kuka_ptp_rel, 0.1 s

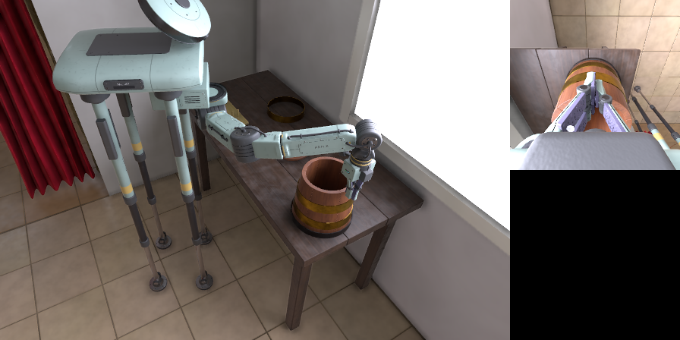R joints 75 106 -82 62 102 -105 55, 679 -419 233, -1 2 -100, -91 -41 0, 0. Torso joints 601. Base. Camera 293 -1200 1103, 7 72 -69, 100 -8 1

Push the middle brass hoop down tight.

PTP_REL {A1 0.44, A2 -0.75, A3 -0.69, A4 1.26, A5 -0.24, A6 1.13, A7 0.56}
